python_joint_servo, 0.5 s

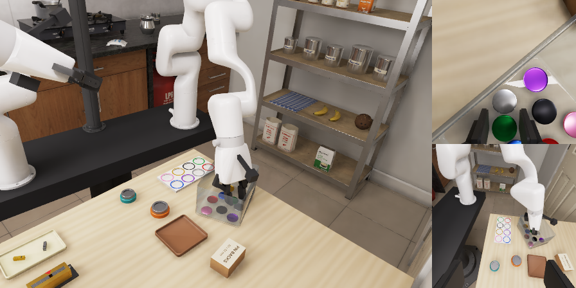R joints 13 -25 -20 126 47 90 -111, 394 -194 1144, -7 82 -56, 98 16 10, 89. L joints 14 22 6 128 -25 12 31, 571 131 792, 33 -7 -94, -20 -98 0, 37. Camera 1045 -420 1399, -61 59 -52, 66 75 7
right.servo_j([0.236, -0.436, -0.343, 2.193, 0.813, 1.564, -1.943])
right.gripper.move(0.089)
left.servo_j([0.240, 0.389, 0.105, 2.226, -0.430, 0.201, 0.534])
left.gripper.move(0.037)

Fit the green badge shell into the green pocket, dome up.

left.servo_j([0.247, 0.395, 0.096, 2.228, -0.438, 0.189, 0.543])
left.gripper.move(0.028)
